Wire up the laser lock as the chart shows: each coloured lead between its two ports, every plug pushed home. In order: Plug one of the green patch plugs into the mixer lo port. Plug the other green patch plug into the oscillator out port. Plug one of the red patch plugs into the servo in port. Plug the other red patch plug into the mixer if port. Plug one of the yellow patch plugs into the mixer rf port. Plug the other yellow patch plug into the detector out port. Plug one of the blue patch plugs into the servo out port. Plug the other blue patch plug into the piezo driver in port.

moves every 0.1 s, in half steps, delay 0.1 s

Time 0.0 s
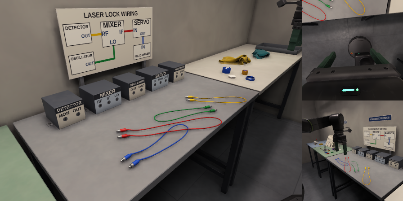C526 R639538442500600500570500572110e723479404

hold
B501502499
B502508496
R500500500 B505517492
B508526487
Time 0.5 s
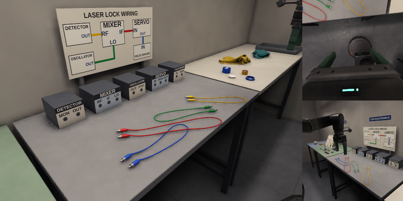C526 R637538442500600500571500571110e720479402

B510534483
B512540479
B514547476
B517553473
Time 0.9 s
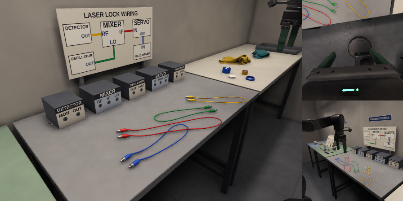C526 R625538439500600500575500566110e705479395

B518558471
B520562469
B521565467
B522567465
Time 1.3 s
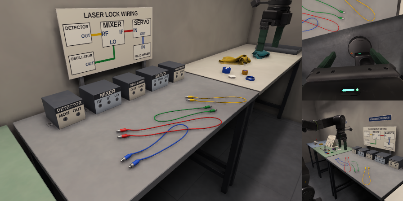C526 R602538437500600500581500558110e681479385

B522568465
B522568465
B521567466
B521565467
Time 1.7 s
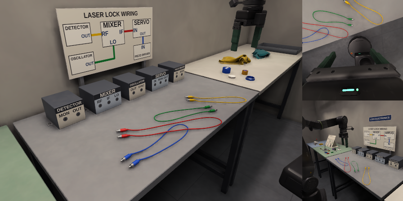C526 R580538437500600500587500550110e654479377

B520562469
B518558470
B516553473
B514547476
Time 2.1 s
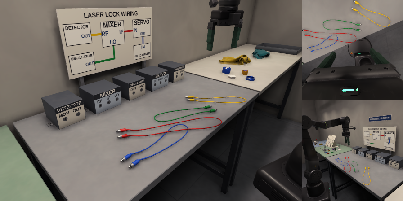C526 R564538438500600500590500543110e629479373

B513541480
B510534483
B508526487
B505517491
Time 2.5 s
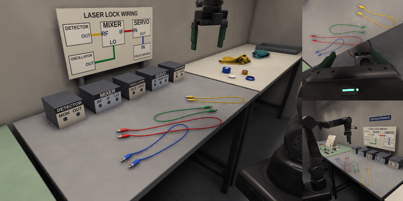C526 R552538440500600500593500538110e615479371

B503508495
hold
hold
hold
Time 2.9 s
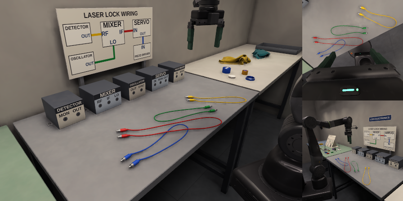C526 R552538440500600500593500537110e613479371

hold
hold
hold
R506514506503512500460
R510532513506526503460
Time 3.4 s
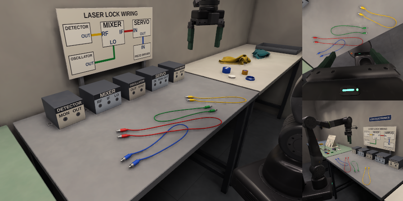C526 R551538440500600500593500536110e613479371

R514554520508540503460
R519568526511552503500
R522580532513558502500
R523586533514558500460
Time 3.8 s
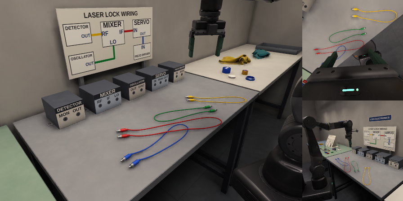C526 R555551445499600507600500505078e613479371

R526588533514558497464
R526588533513558496500
R526588533513558496500
R528588532511560495500
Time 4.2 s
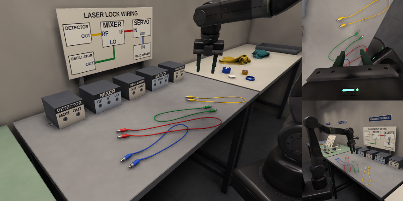C526 R560570452507599515593500462034e608480376

R529586530513560493500
R528586532511560492500
R526578527510558490500
R524570522510558490500
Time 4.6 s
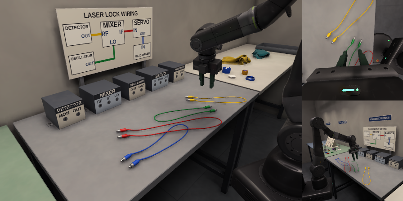C526 R566588459519597517568500426034e597482387

R520556517509552492500
R517544514504542493500
R513532510503528494500
R508522506501514496500
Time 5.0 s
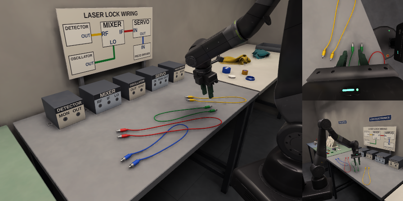C526 R570601463531594512537500407034e588486396

R506512503
R504506501
R503502500501500501500
R501500499
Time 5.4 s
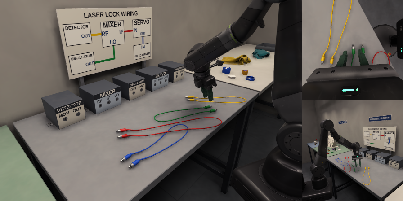C526 R570603463532594512535500406034e587487398

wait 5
R501498499
hold
hold
hold
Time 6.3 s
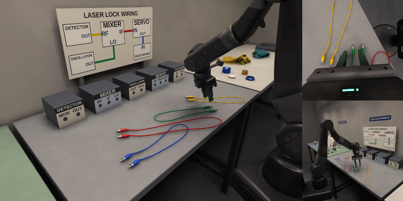C526 R570603463532594512535500406034e588487397

R501510499
R503524497
R503536497
R501540499
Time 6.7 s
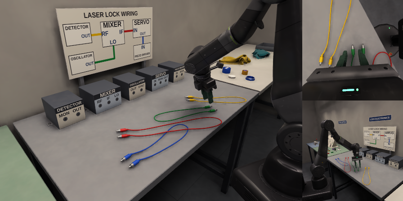C526 R571607463532594512535500406034e585488400

R501538499
R501528499500500500466
R501516499
R501508499
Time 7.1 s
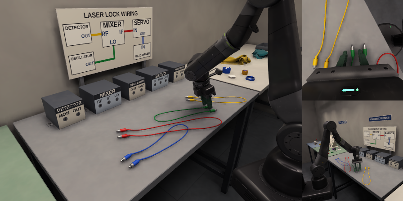C526 R571614463532594512535500406034e582490403

hold
R501500499
hold
hold
